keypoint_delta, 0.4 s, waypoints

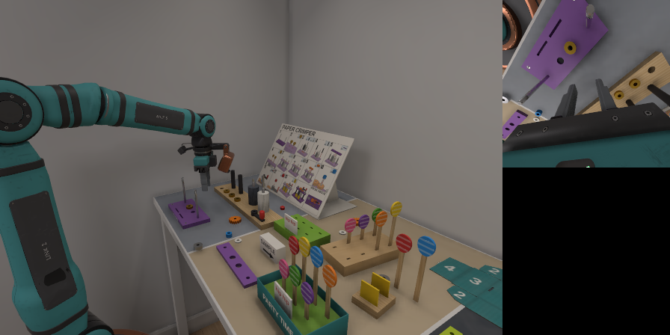R -182 385 991, 0 100 0, 7 0 100, 36. Base. Camera 1281, -1 31 95, 100 4 0

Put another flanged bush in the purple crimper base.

R603513524529500506470500493
